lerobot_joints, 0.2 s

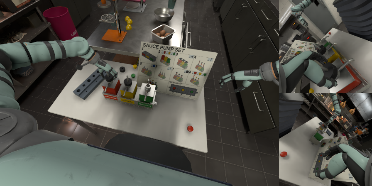R joints 35 69 -29 97 129 -86 -25, 440 -298 288, 0 0 -100, 26 97 0, 44, tips 12 11 105, 18 67 106, 3 67 106. L joints 57 72 -75 87 143 -62 -61, 443 293 193, -1 1 -100, -9 100 1, 55, tips 12 -5 105, 20 -73 106, 5 -73 106. Torso joints 385. Base. Head 14 57. Camera 69 17 703, 51 13 -85, 24 -97 0
{"right_j1.pos": 35.4, "right_j2.pos": 69.2, "right_j3.pos": -28.5, "right_j4.pos": 97.5, "right_j5.pos": 129.1, "right_j6.pos": -86.0, "right_j7.pos": -25.4, "right_grip.pos": 54, "right_thumb_x.pos": 12.0, "right_thumb_y.pos": 10.8, "right_thumb_z.pos": 104.7, "right_index_x.pos": 18.3, "right_index_y.pos": 67.1, "right_index_z.pos": 105.9, "right_middle_x.pos": 3.0, "right_middle_y.pos": 67.2, "right_middle_z.pos": 105.7, "left_j1.pos": 56.8, "left_j2.pos": 71.8, "left_j3.pos": -74.9, "left_j4.pos": 87.3, "left_j5.pos": 142.5, "left_j6.pos": -61.9, "left_j7.pos": -60.5, "left_grip.pos": 69, "left_thumb_x.pos": 12.2, "left_thumb_y.pos": -5.2, "left_thumb_z.pos": 104.7, "left_index_x.pos": 19.8, "left_index_y.pos": -73.0, "left_index_z.pos": 105.6, "left_middle_x.pos": 5.3, "left_middle_y.pos": -73.2, "left_middle_z.pos": 105.7, "t1.pos": 385.4, "forward.pos": 0.0, "left.pos": 0.0, "turn_left.pos": 0.0, "pan.pos": 13.7, "tilt.pos": 56.9}

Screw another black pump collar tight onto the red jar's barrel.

{"right_j1.pos": 35.3, "right_j2.pos": 69.0, "right_j3.pos": -28.6, "right_j4.pos": 97.2, "right_j5.pos": 128.8, "right_j6.pos": -86.0, "right_j7.pos": -25.6, "right_grip.pos": 55, "right_thumb_x.pos": 12.2, "right_thumb_y.pos": 10.5, "right_thumb_z.pos": 104.7, "right_index_x.pos": 18.2, "right_index_y.pos": 67.1, "right_index_z.pos": 105.9, "right_middle_x.pos": 3.0, "right_middle_y.pos": 67.2, "right_middle_z.pos": 105.7, "left_j1.pos": 58.4, "left_j2.pos": 77.5, "left_j3.pos": -81.3, "left_j4.pos": 98.0, "left_j5.pos": 126.8, "left_j6.pos": -38.6, "left_j7.pos": -40.2, "left_grip.pos": 69, "left_thumb_x.pos": 12.3, "left_thumb_y.pos": -4.9, "left_thumb_z.pos": 104.6, "left_index_x.pos": 19.8, "left_index_y.pos": -73.6, "left_index_z.pos": 105.5, "left_middle_x.pos": 5.3, "left_middle_y.pos": -74.0, "left_middle_z.pos": 105.7, "t1.pos": 387.1, "forward.pos": 0.0, "left.pos": 0.1, "turn_left.pos": 0.0, "pan.pos": 13.6, "tilt.pos": 57.0}
